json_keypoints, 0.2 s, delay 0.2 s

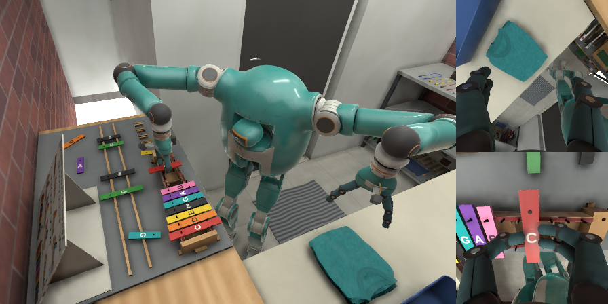R 360 -246 927, 1 0 -100, -60 -80 -1, 18, tips 0 -19 130, 12 17 131, -12 17 131. L 340 402 1080, 0 0 -100, 0 -100 0, 126, tips 0 75 145, 12 -74 147, -12 -74 147. Base. Camera 929 256 1646, -70 -31 -65, -46 89 8
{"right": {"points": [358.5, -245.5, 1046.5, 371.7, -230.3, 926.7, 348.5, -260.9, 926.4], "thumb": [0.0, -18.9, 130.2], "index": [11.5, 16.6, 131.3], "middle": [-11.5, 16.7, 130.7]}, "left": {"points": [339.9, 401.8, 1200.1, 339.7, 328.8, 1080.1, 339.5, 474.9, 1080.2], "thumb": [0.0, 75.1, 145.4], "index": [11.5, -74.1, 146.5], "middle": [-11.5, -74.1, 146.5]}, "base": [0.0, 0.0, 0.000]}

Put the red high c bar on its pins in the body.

{"right": {"points": [371.9, -189.4, 1040.1, 380.8, -179.9, 920.2, 366.6, -198.6, 920.0], "thumb": [0.0, -10.6, 125.9], "index": [11.5, 9.0, 128.0], "middle": [-11.5, 10.1, 127.7]}, "left": {"points": [339.8, 402.1, 1200.3, 339.6, 329.1, 1080.2, 339.4, 475.2, 1080.3]}}
